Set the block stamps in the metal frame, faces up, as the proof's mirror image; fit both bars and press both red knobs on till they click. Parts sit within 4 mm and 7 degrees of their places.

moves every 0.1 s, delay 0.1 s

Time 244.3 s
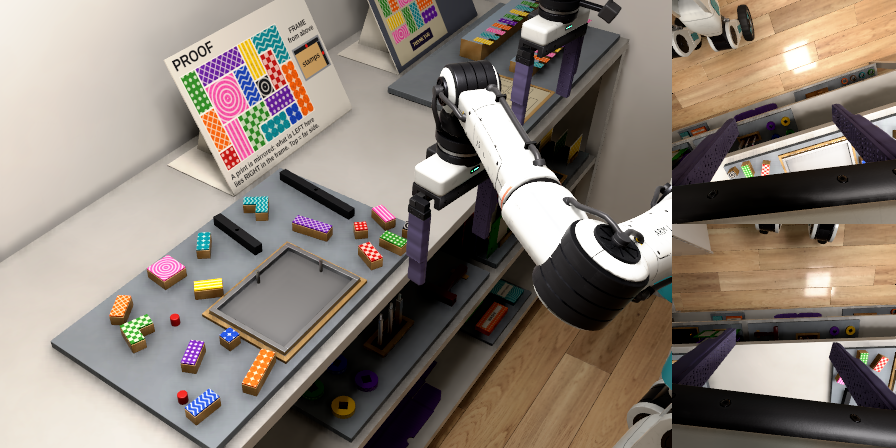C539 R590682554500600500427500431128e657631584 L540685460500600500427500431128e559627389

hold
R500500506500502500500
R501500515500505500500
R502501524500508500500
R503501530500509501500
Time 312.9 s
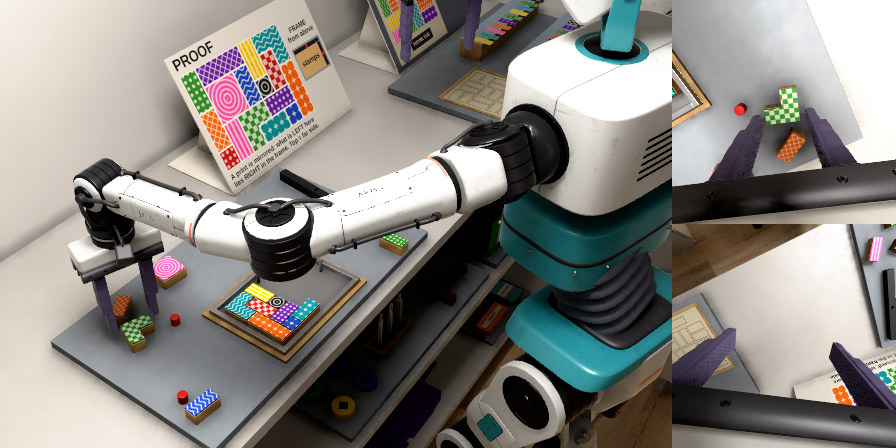C539 R550682608499600501407499463128e624633613 L417733477500600500417500444059e482659439

L500510500500500500500
L500504500
hold
hold
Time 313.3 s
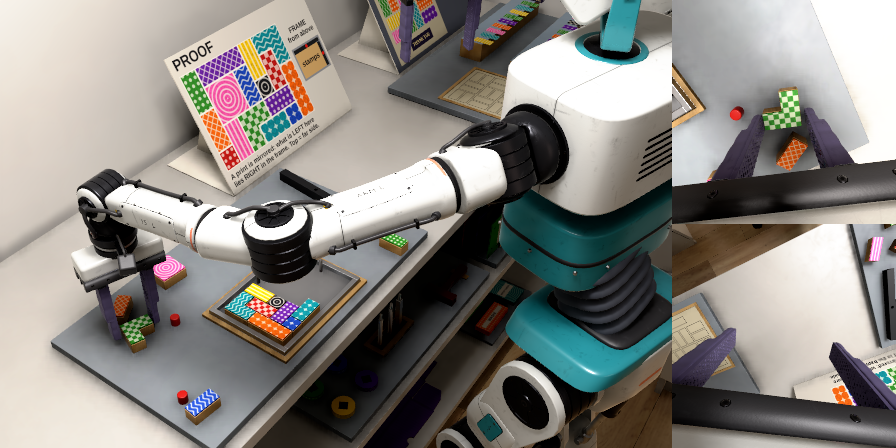C539 R550682608499600501407499463128e624633613 L417737477500600500417500445049e482660440

hold
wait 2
L500487500
L502474500500501500500
L509471502500506500500
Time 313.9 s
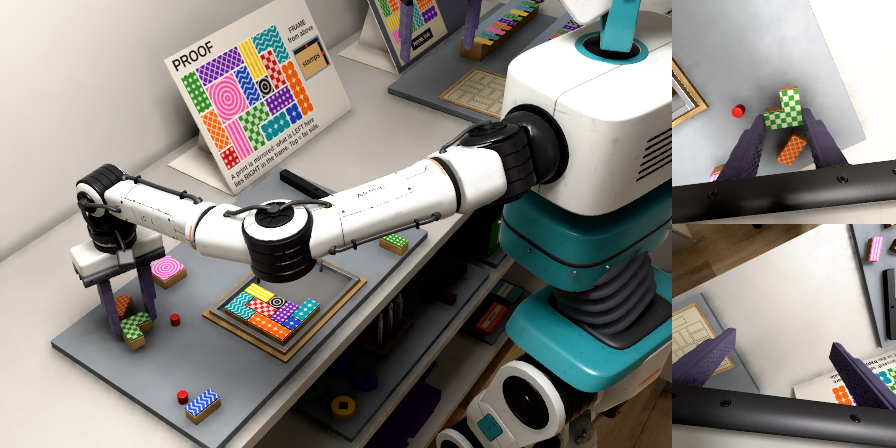C539 R550682608499600501407499463128e624633613 L417733477499600500416499445049e482659439

L517474504500511500500
L528481506500515499500
L537487509500518499500
L542493510500518499500
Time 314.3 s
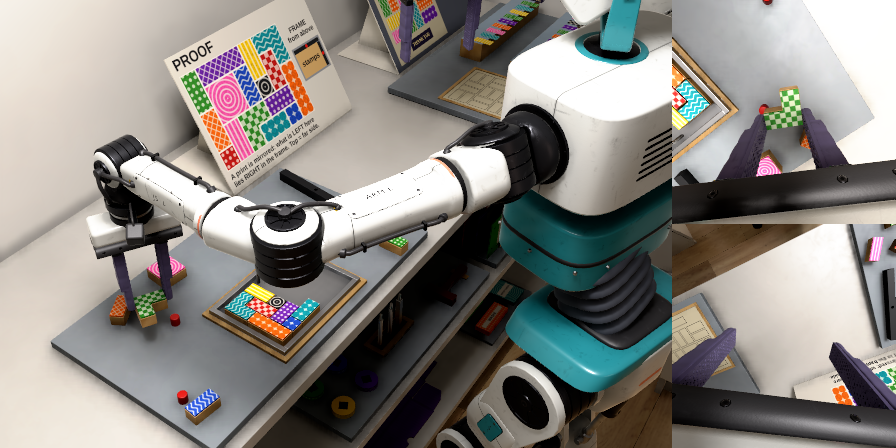C539 R550682608499600501407499463128e624633613 L427723479499600500408499462049e485655433

L543498510500518499500
L543501511500519499500
L544501511500519499500
L544501511500518499500
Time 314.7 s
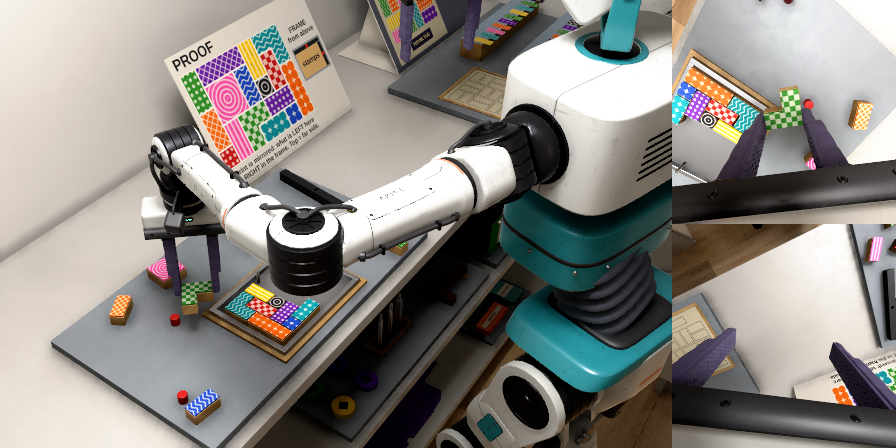C539 R550682607499600501407499463128e624633613 L446722484498600499401498490049e491650424

L544501510500518498500
L543501511500518498500
L543501511500518499500
L543501510500519499500e504500494
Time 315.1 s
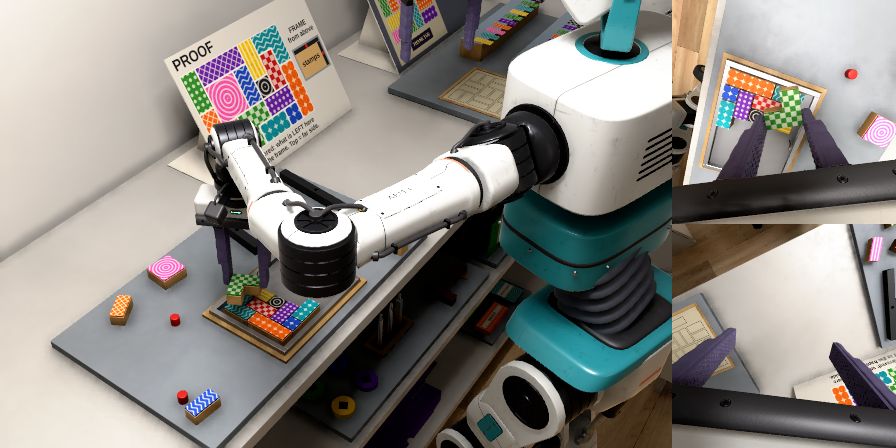C539 R550682607499600501407499463128e624633613 L466722488499600499402499518049e494646419

L542501510500518499500
L538505510500518499500
L534510508500518499500
L526511506500516499500
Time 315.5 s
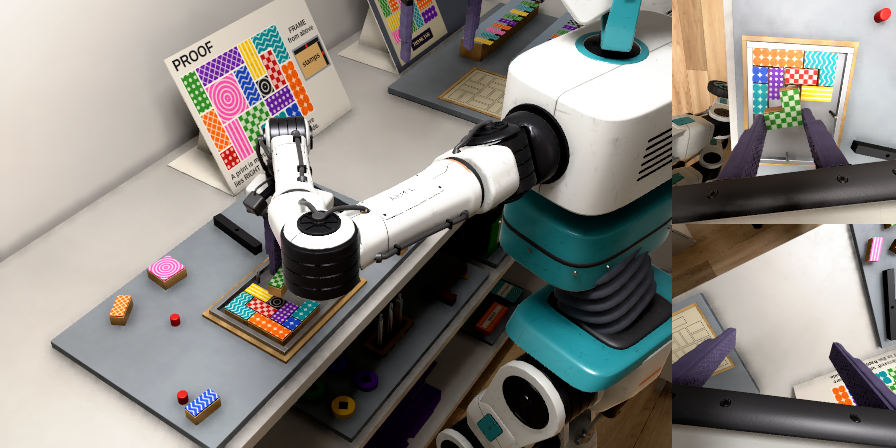C539 R550682607499600501407499463128e624633613 L484724492499600499411499545049e495647419

L517510504500513499500
L509507502500508499500
L503502501501503500500
L500500501
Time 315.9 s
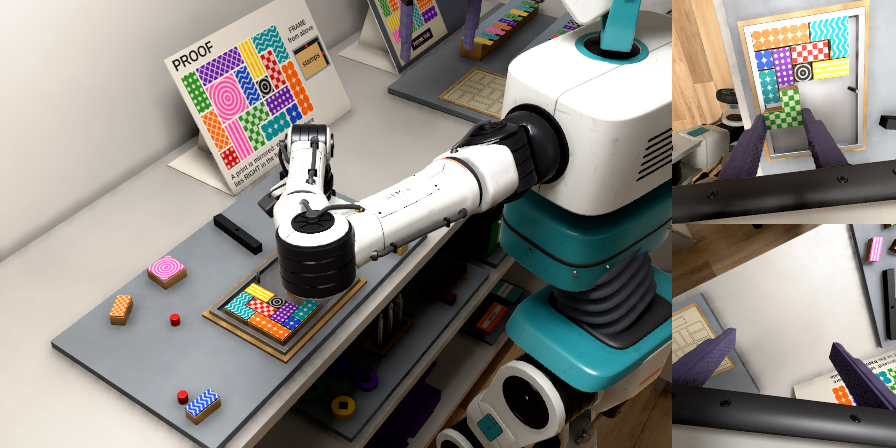C539 R550682608499600501407499463128e624633613 L490728493500600500419500559049e494647420

hold
hold
hold
L500504500
L500509500
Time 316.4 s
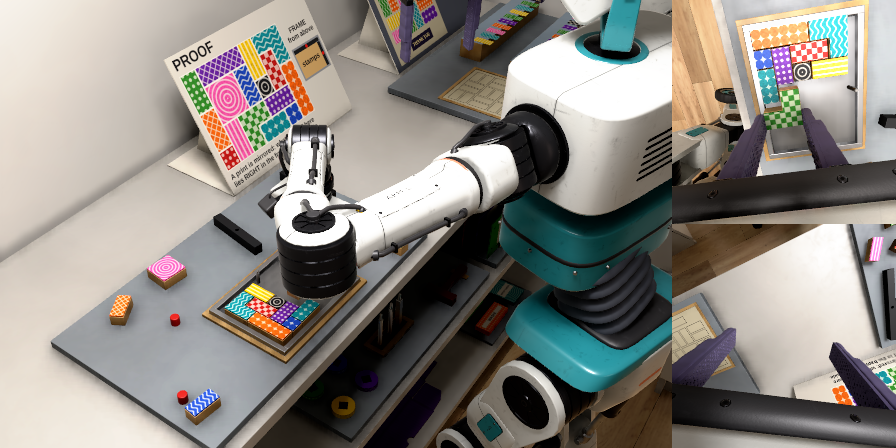C539 R550682608499600501407499463128e624633613 L490728494500600500419500559049e494647419

L500513500
L500515500
L500513499
L500509498
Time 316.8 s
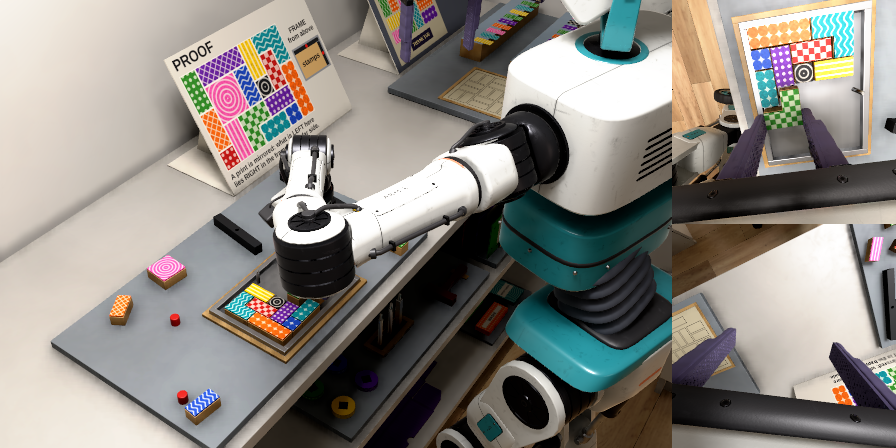C539 R550682608499600501407499463128e624633613 L490733494500600500419500559049e493648420

L501505498
L501503498500500500510
L500502499499500500505
hold
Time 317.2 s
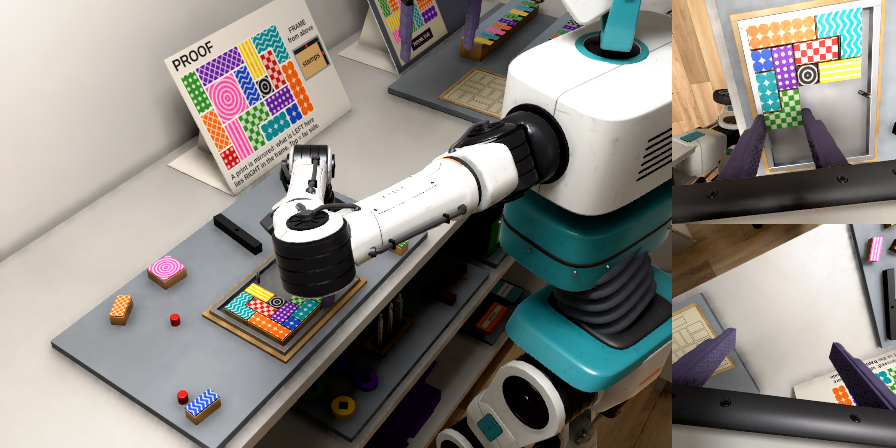C539 R550682608499600501407499463128e624633613 L490736493500600500419500559049e493648420

hold
hold
hold
hold
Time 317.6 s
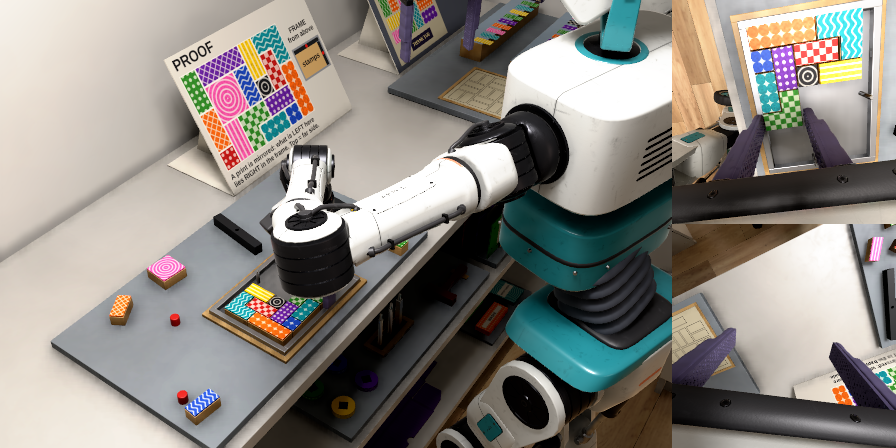C539 R550682607499600501407499463128e624633613 L490736493500600499419500559054e493648421

hold
L501489500
L502478501501500500505
L505476509501502500500
L511479519500505500500
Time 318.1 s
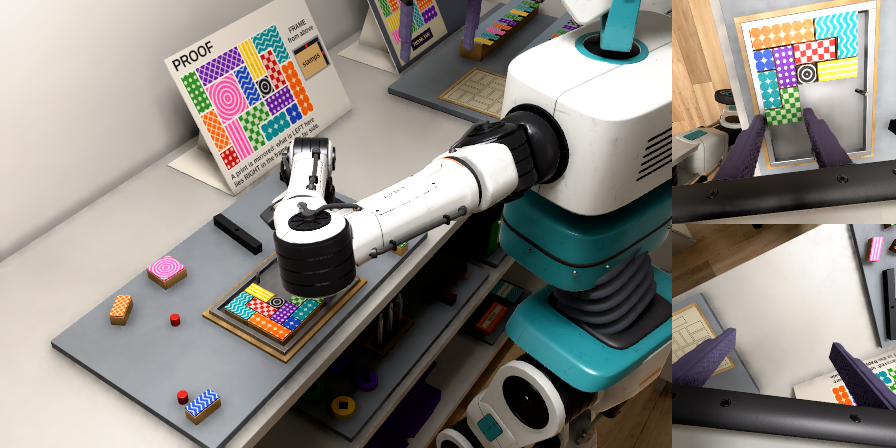C539 R550682608499600501407499463128e624633613 L491731493500600500419500559054e494647420

L518485532500507500500
L522492540500508500500
L524497543499508500500
L525499544500508499500e477524556
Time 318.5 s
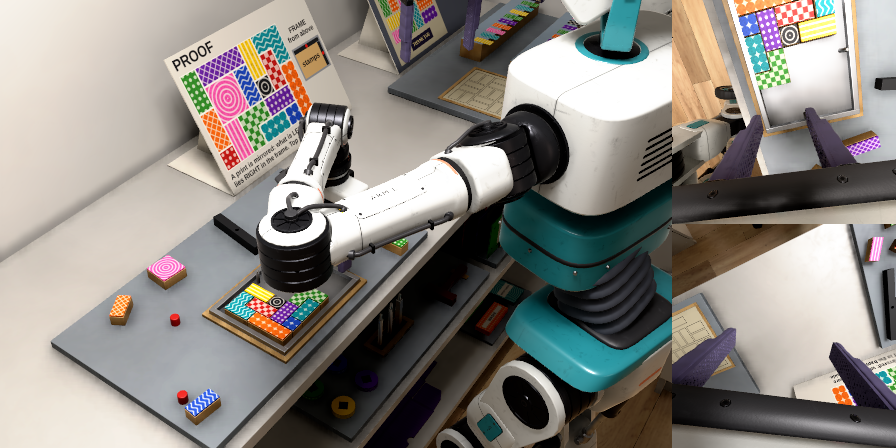C539 R550682607499600501407499463128e624633613 L498724506499600500425499567059e486655431

L525500544500508499500
L525500544500508500500
L526500544501508500500
L525501544501509500500
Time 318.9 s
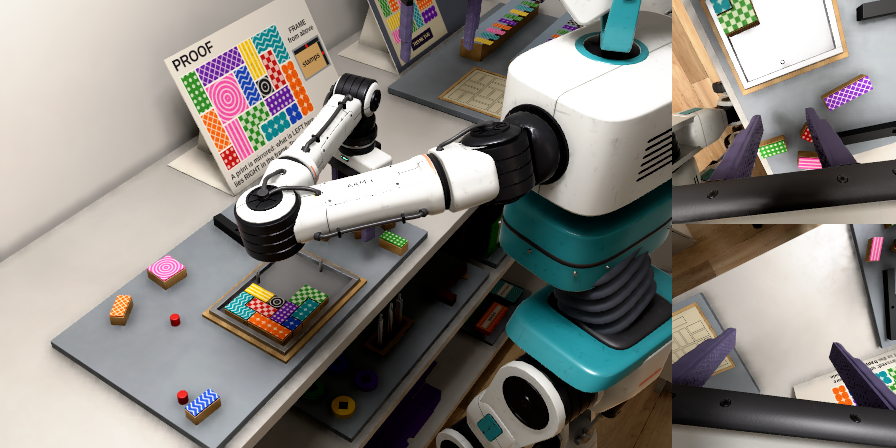C539 R550682607499600501407499463128e624633613 L510724525500600499434500575059e478665458

L523504541500509500500
L521507536500508500500
L516510527501507500500
L511511519501506500500
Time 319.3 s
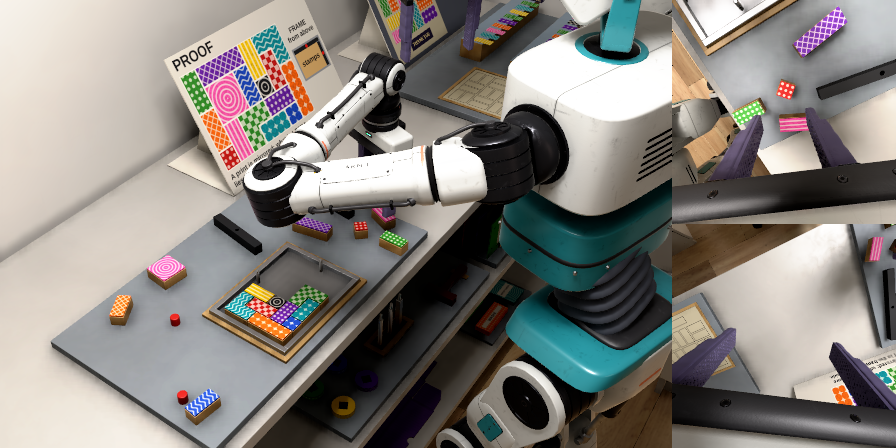C539 R550682608499600501407499463128e624633613 L520726543500600499445501583059e479671482

L505508510
L501503503501501500500
hold
L500500499
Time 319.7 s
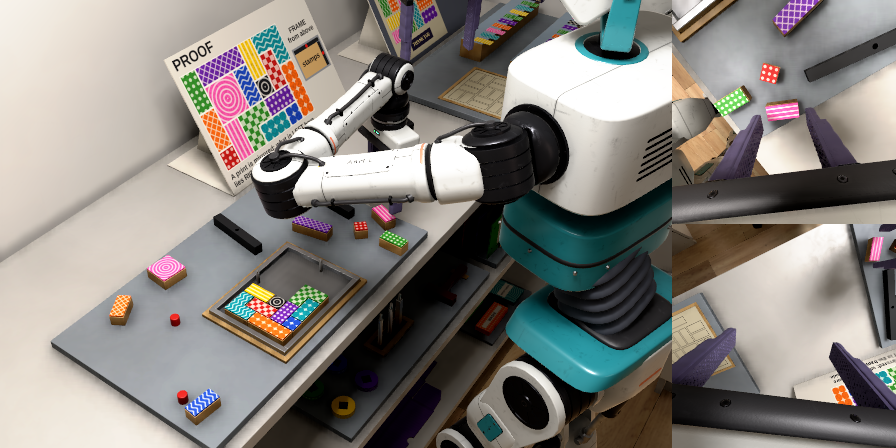C539 R550682608499600501407499463128e624633613 L523729548500600500450500586059e481673488

L500501500
L500508500
L500515499
L499517499
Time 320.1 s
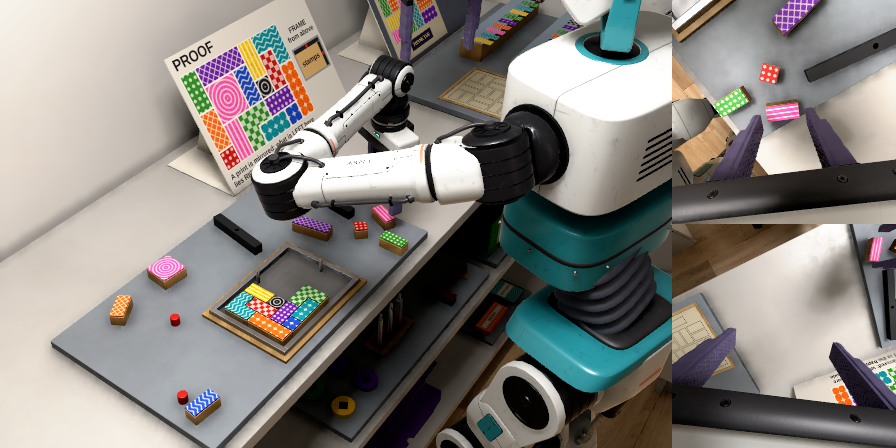C539 R550682608499600501407499463128e624633613 L523731548500600500450500586059e481674487

L499516500
L500509500
L501503500
hold
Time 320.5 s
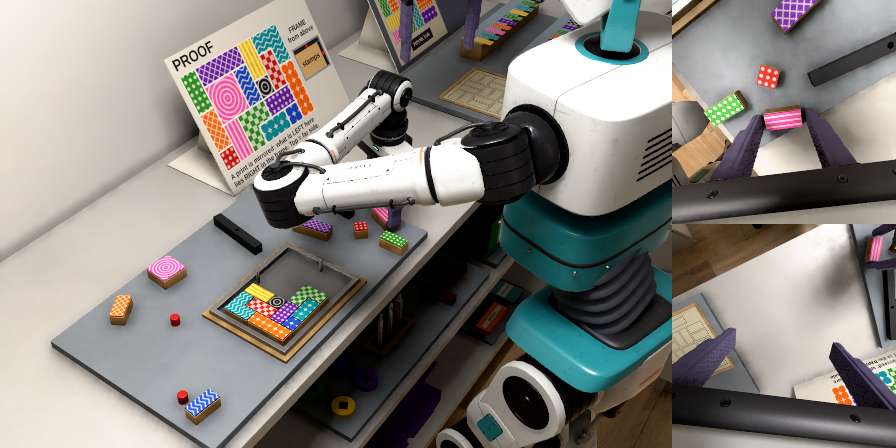C539 R550682608499600501407499463128e624633613 L523737548500600500450500586059e482676486

L500500500500500500479
L500500500
hold
L500501500
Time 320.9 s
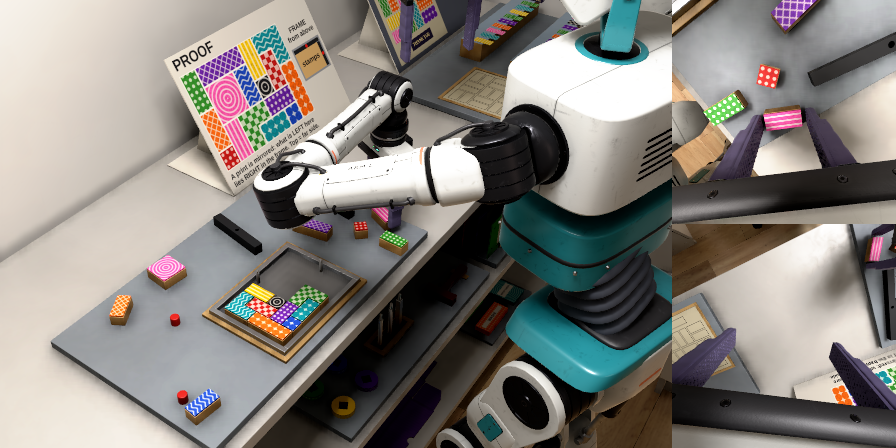C539 R550682608499600501407499463128e624633613 L523737548500600500450500586051e482676486

hold
hold
L500487500500500500490
L499474499
L495471492500497500500
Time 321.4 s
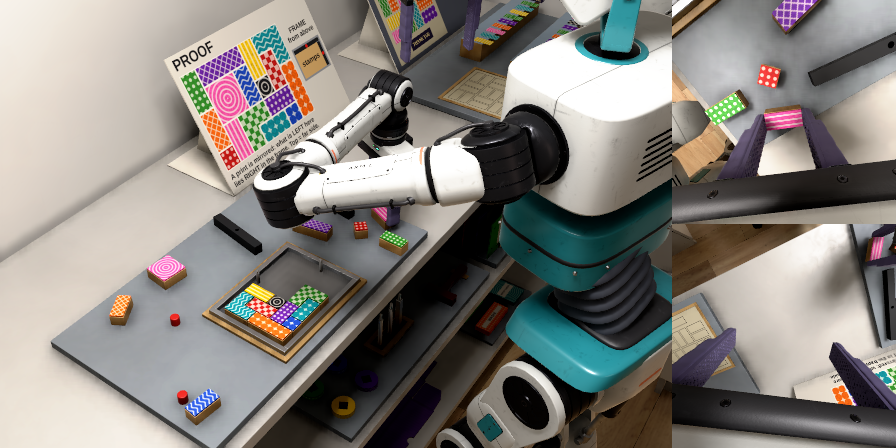C539 R550682608499600501407499463128e624633613 L523735548500600500450500586048e482675486

L491475483500495500500
L485481473500493499500
L481488465499492499500
L479495461499492500500
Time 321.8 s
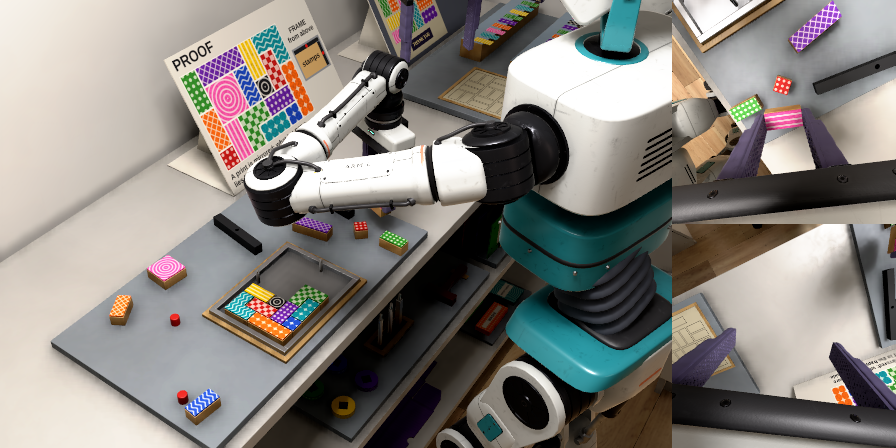C539 R550682608499600501407499463128e624633613 L519724541500600501444499583048e479670479

L478499460499492500500e499485447
L477500459500492500500
L477500459500492500500
L478500460499492500500
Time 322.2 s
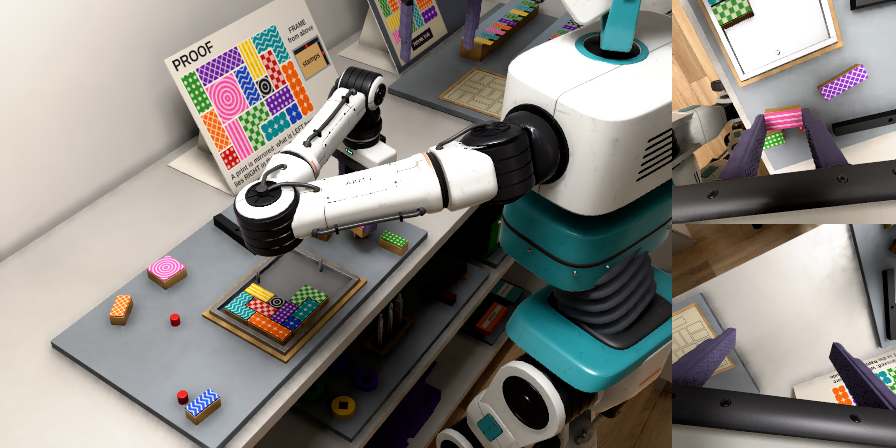C539 R550682608499600501407499463128e624633613 L509722523500600501434500575048e478664455

L478501461499492500500
L480504464500492500500
L482508468500492500500
L486511475499492500500
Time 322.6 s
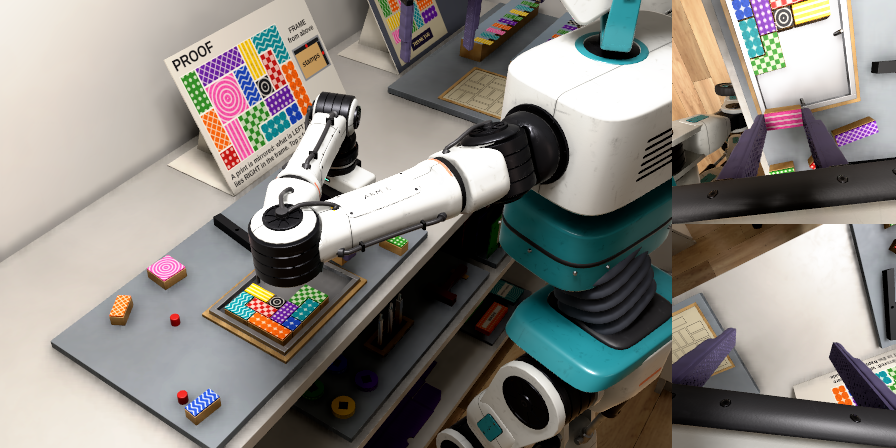C539 R550682607499600501407499463128e624633613 L499723506500600501425500566048e486655432

L490511483499494500500
L495506492500497501500
L499502498500499501500
hold
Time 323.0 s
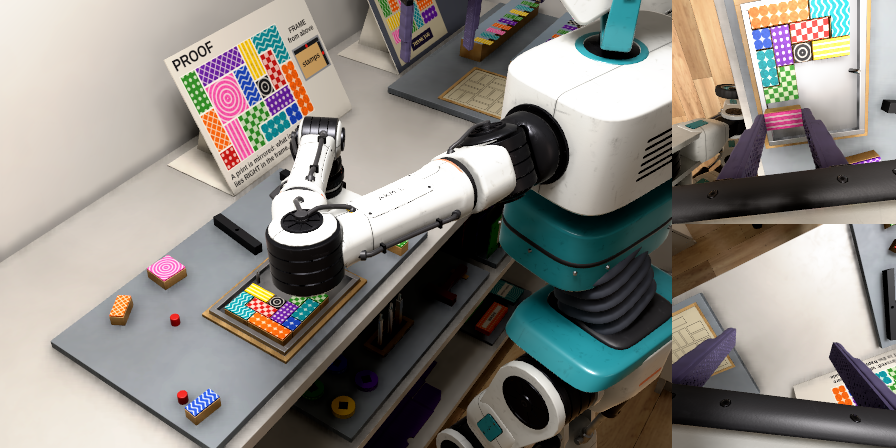C539 R550682608499600501407499463128e624633613 L494727498500600500419500559048e491650423

L500500500
hold
L499504500
L498509500
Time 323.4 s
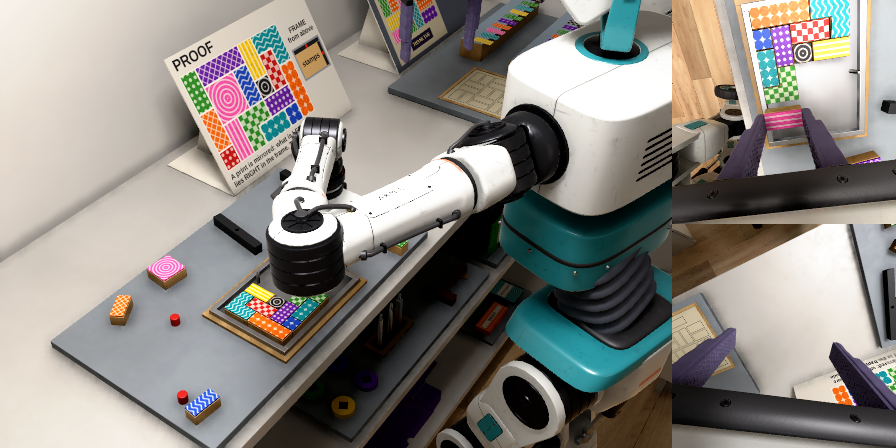C539 R550682608499600501407499463128e624633613 L494727498500600500419500559048e491650424

L498513500
L500515500
L500513500
L501509499
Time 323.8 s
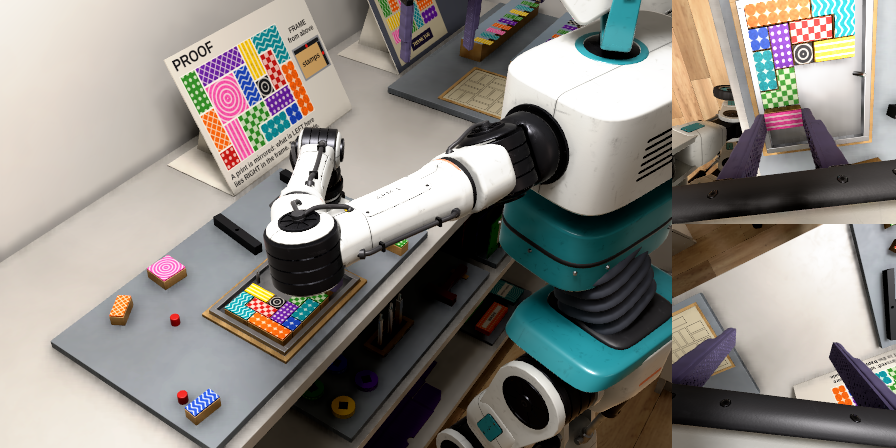C539 R550682607499600501407499463128e624633613 L494733498500600500419500559048e490651424

L501506498
L500503499500500499510
L500501500500500499506
hold
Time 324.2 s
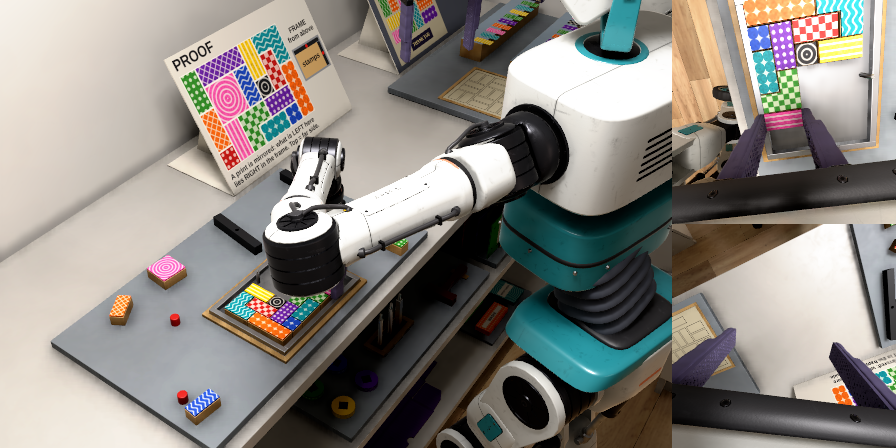C539 R550682607499600501407499463128e624633613 L494736497500600500419500559048e490651424

hold
hold
hold
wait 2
L500490500
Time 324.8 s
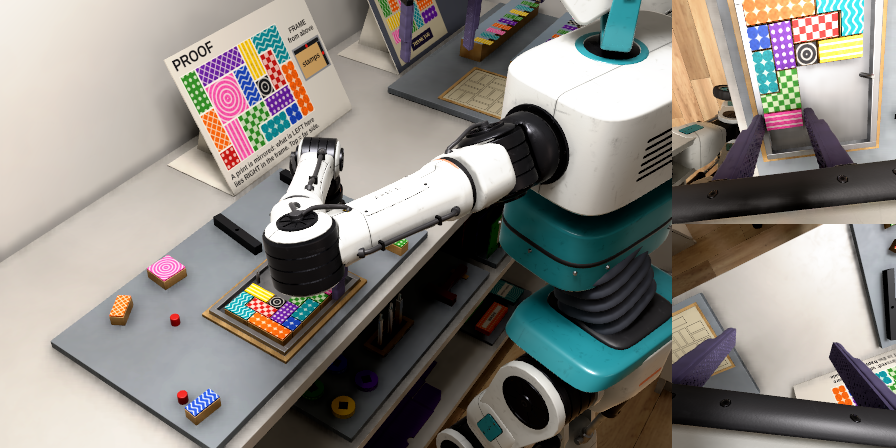C539 R550682608499600501407499463128e624633613 L494736497500600500419500559054e490651424

L499479498500500501480
L493476491
L487479482500501500500
L480486471
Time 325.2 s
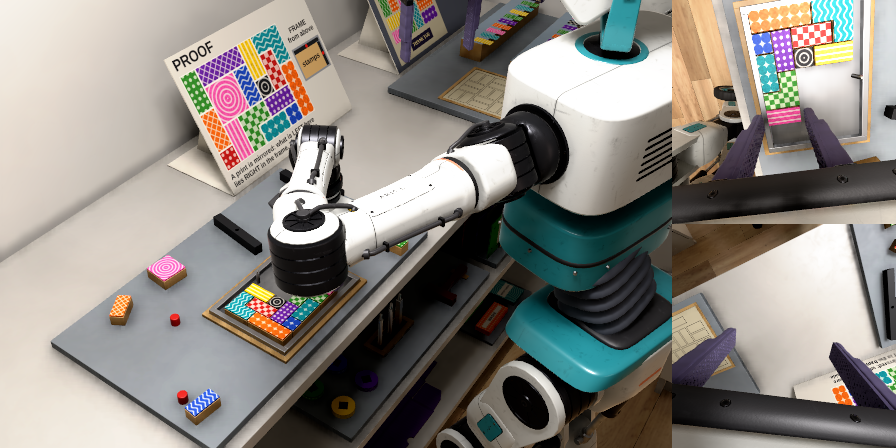C539 R550682608499600501407499463128e624633613 L493729496499600500419500559054e492648422

L474492463500502500500e528482475
L471497459500502500500
L471499459500502500500
L471500459499502500500
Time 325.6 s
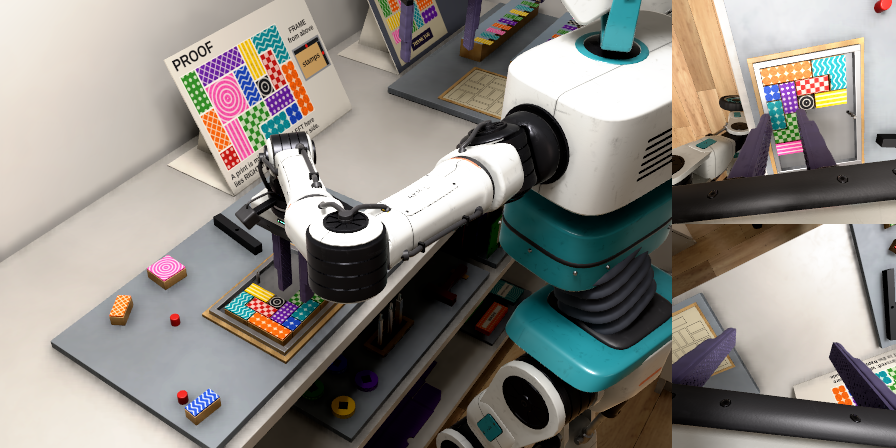C539 R550682607499600501407499463128e624633613 L482724481500600501421500561034e504640411

L471500459499502500500
L471500459500502500500
L471500459500502501500e513497493
L471500459499502501500e509502494
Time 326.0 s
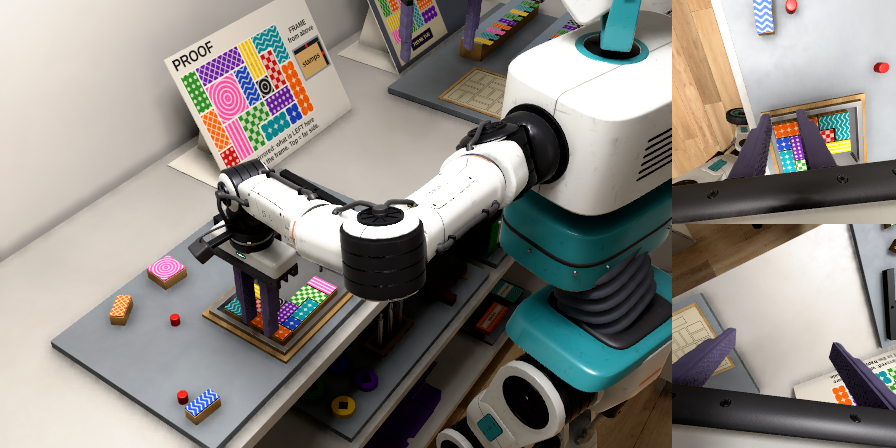C539 R550682608499600501407499463128e624633613 L469724463501600501423500563034e512635406

L471501460e505500497
L473504462500502500500e500500500
L476507466e497503501
L482510475499502501500e497503501
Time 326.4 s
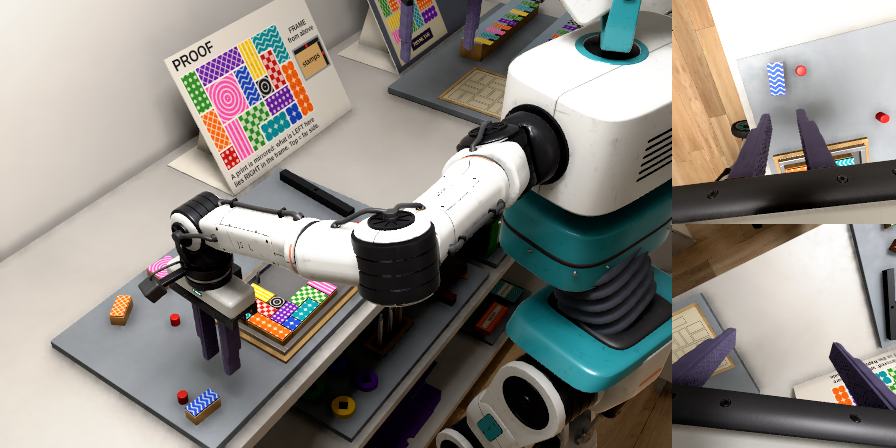C539 R550682608499600501407499463128e624633613 L456725445501600501424500565034e515635404

L487512483e497504501
L493507491
hold
L500500500
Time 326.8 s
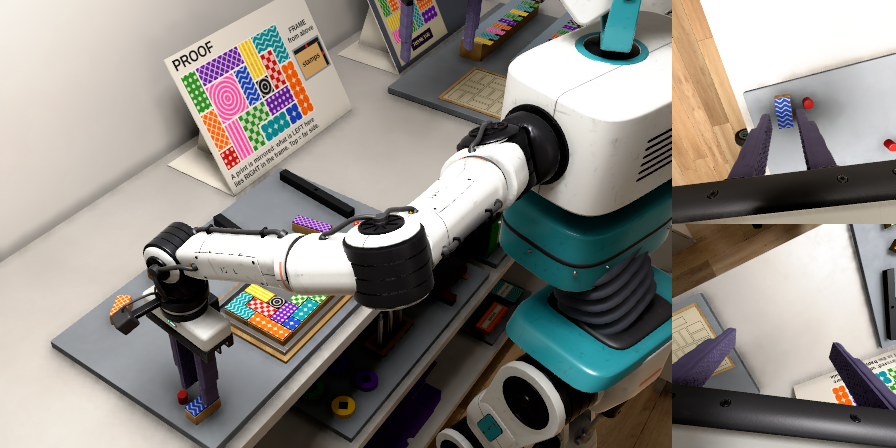C539 R550682608499600501407499463128e624633613 L450729437500600500426500567034e513637405

hold
L500502500
L500508501500501500500
L500515501
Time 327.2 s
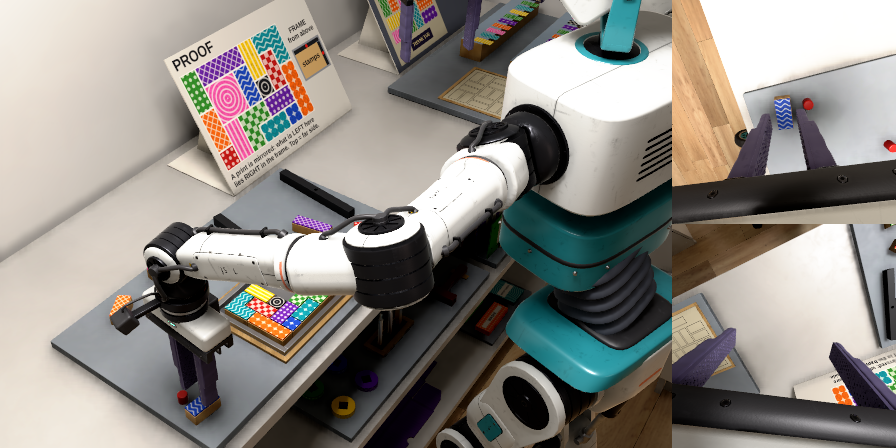C539 R550682608499600501407499463128e624633613 L450729436500600500426500567034e513637405

L500518500500501500500
L500516500
L500509501
L500503500
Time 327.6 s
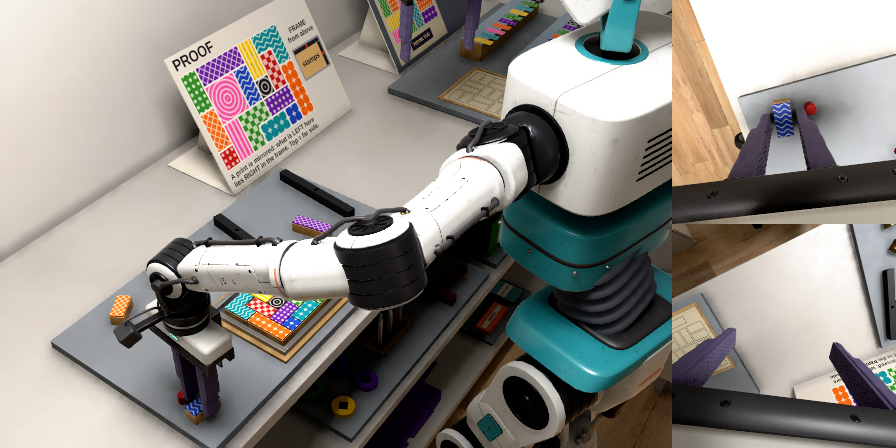C539 R550682607499600501407499463128e624633613 L450736437500600500427500568034e511638406

hold
L500500500500500500478
hold
hold
hold
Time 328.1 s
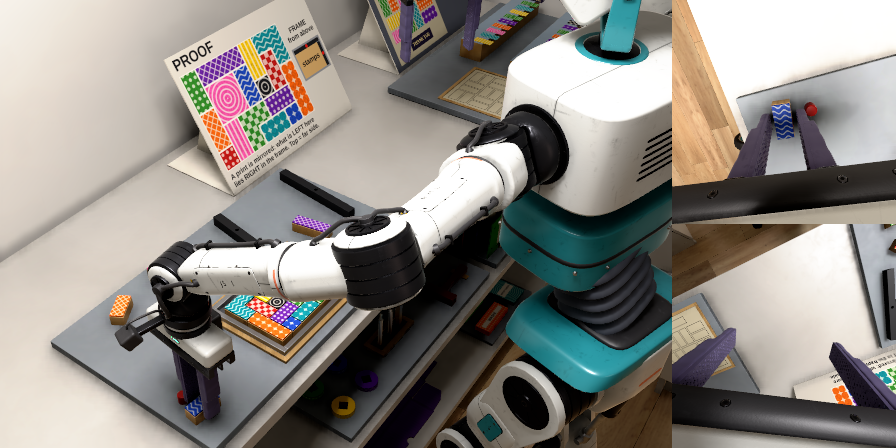C539 R550682607499600501407499463128e624633613 L450737437500600500427500568034e510638406

hold
hold
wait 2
L500487500
L500473501500498500500
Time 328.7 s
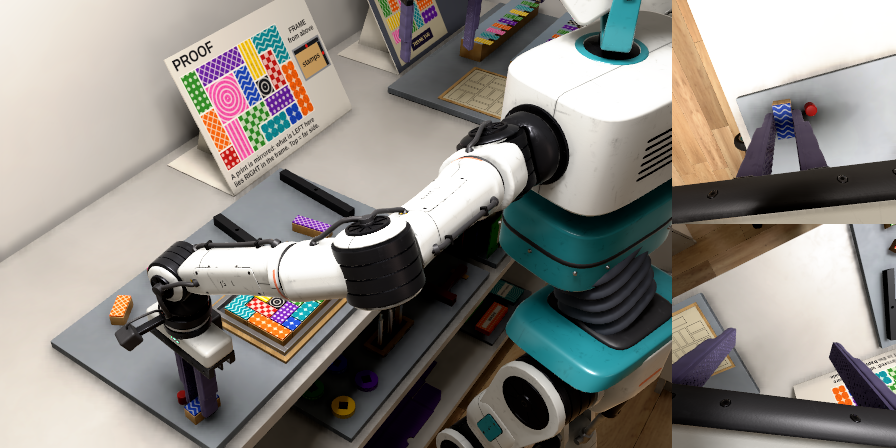C539 R550682608499600501407499463128e624633613 L450737437500600500427500568023e510638406

L505470509500489500500
L510474520500479500500
L515481533500472500500
L519489543501468499500
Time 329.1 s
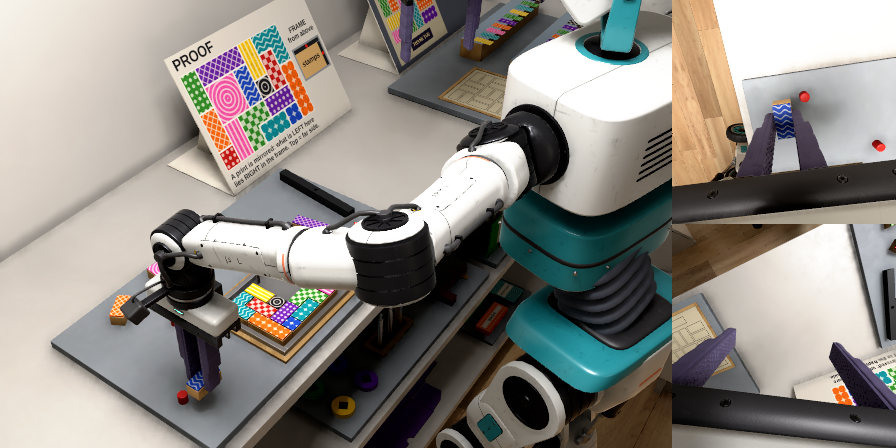C539 R550682607499600501407499463128e624633613 L452725441499600500416499554023e514635405

L521496549501467499500
L522499549501467499500
L522500549501466499500e482511510
L523500549500466499500
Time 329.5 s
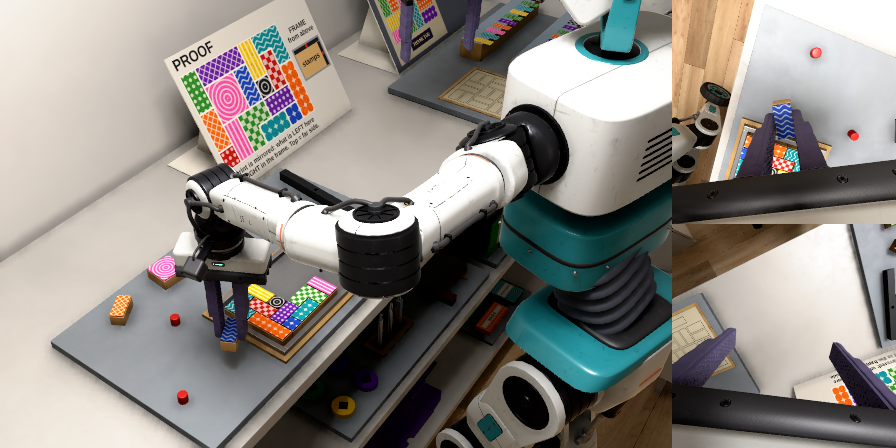C539 R550682608499600501407499463128e624633613 L461722462499600500400499508023e510635407

L522500549500466500500
L521501548501466500500
L520504545501466499500
L518508539501467499500
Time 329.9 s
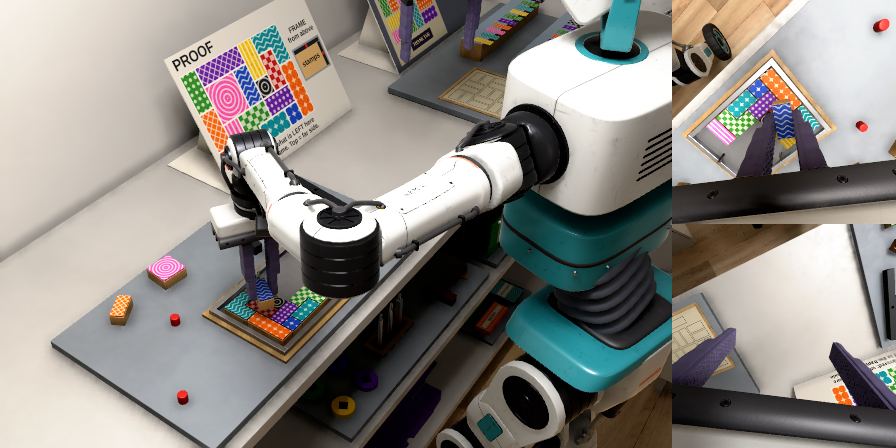C539 R550682608499600501407499463128e624633613 L471722483499600500410499457023e499642415

L513511529501470500500
L509512520500475500500
L505508511500485500500
hold
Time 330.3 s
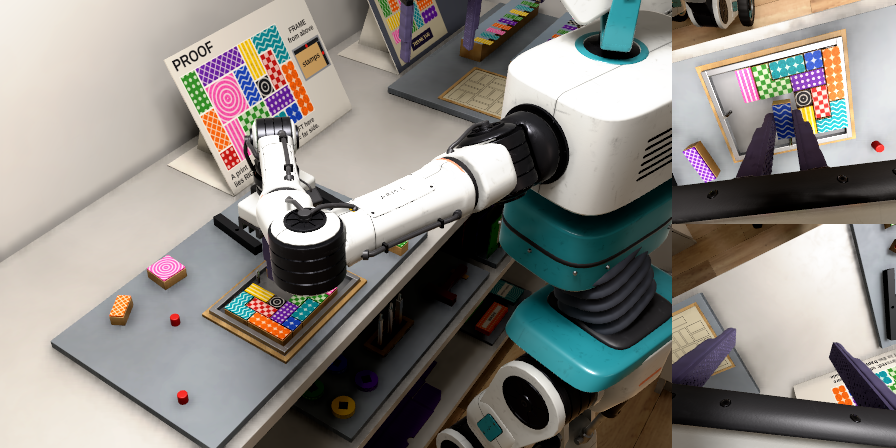C539 R550682607499600501407499463128e624633613 L478727497500600500438500422023e491650424

L500500500
hold
L500501500
L500505500
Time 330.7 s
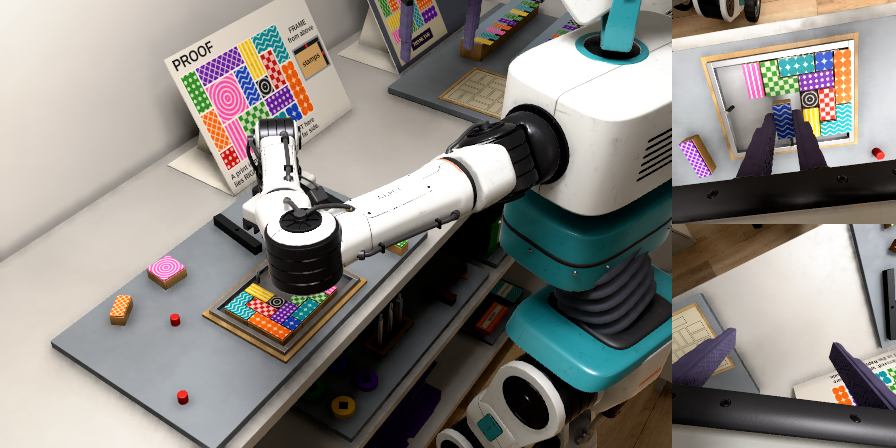C539 R550682607499600501407499463128e624633613 L478727498500600500441500419023e490650424

L499509499
L499513499
L500515500
L502513500
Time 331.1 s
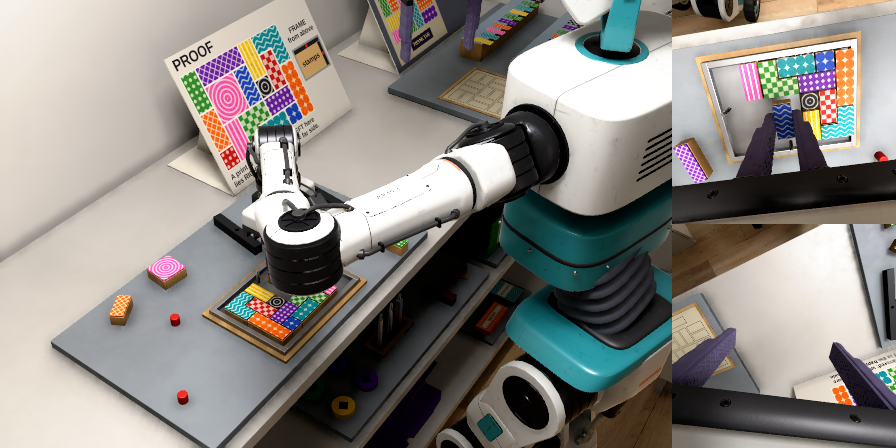C539 R550682607499600501407499463128e624633613 L478731498500600500441500419023e490651425

L502509499
L502505499
L501503499500500499510
L500502499500500499506
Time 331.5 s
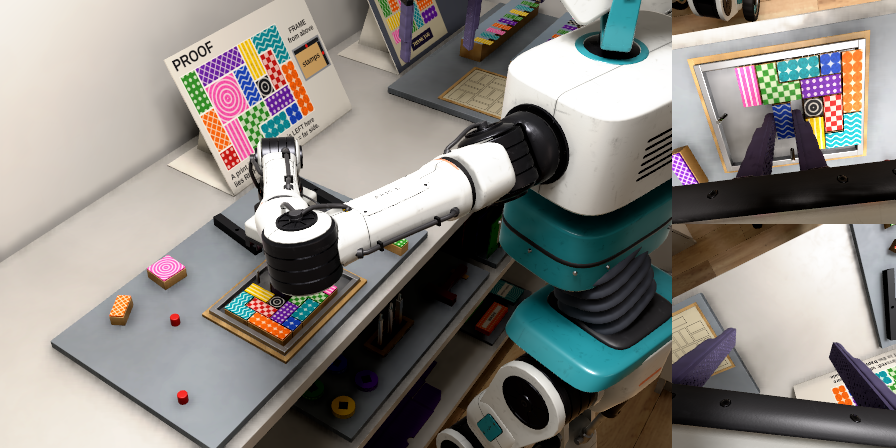C539 R550682608499600501407499463128e624633613 L478736497500600500441500419023e490651425

hold
L500500500
hold
hold
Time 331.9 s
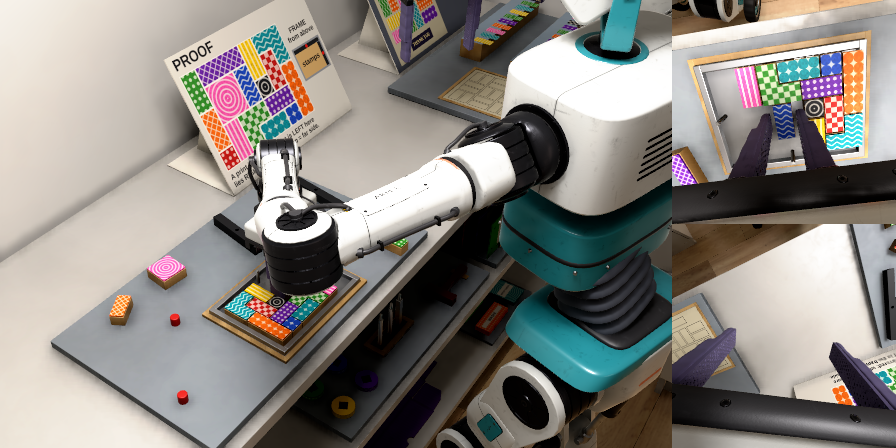C539 R550682608499600501407499463128e624633613 L478736497500600500441500419031e490651425

L500500500500500501500
L501499500496500503500
L501498500491500506500
L499497501490500508500
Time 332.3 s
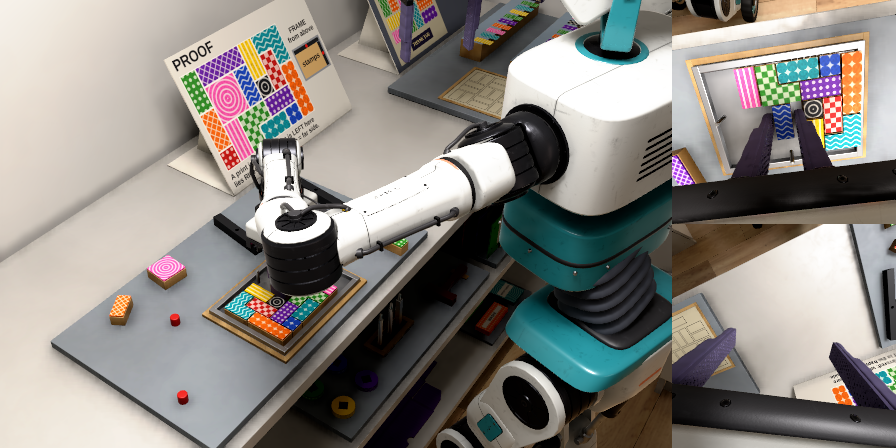C539 R550682607499600501407499463128e624633613 L479736497498600497441497419029e489652426

L499497501490500508500
L500497500489500507500
L500497500490500507500
L498499497494500504500
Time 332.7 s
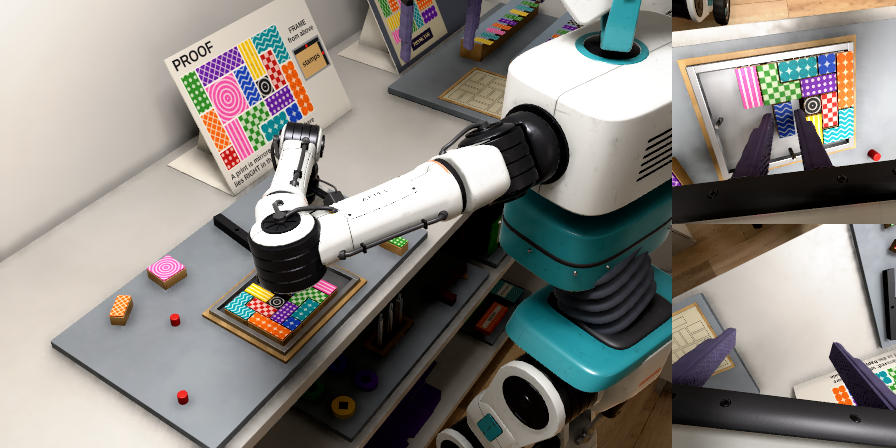C539 R550682607499600501407499463128e624633613 L478735497487597482443477421029e484659435

L496500495
L495500493
L496500493500500500500
L497500495
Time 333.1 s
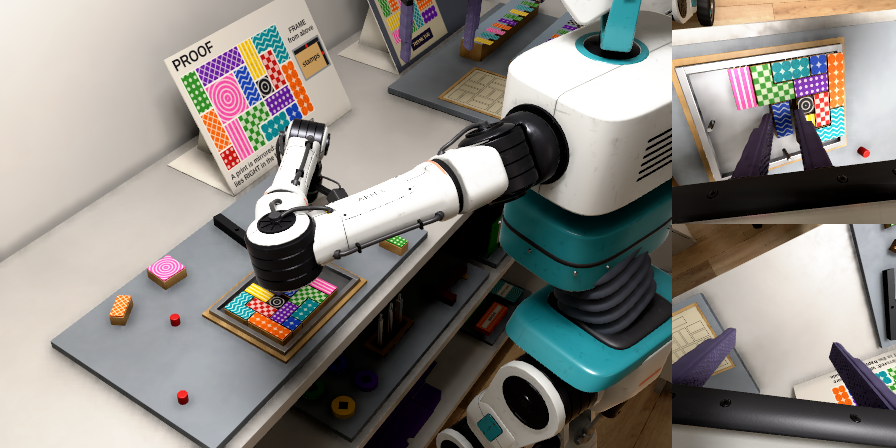C539 R550682607499600501407499463128e624633613 L477734495483596477443471423029e484661437

L498500497
L499500498
hold
L500500500
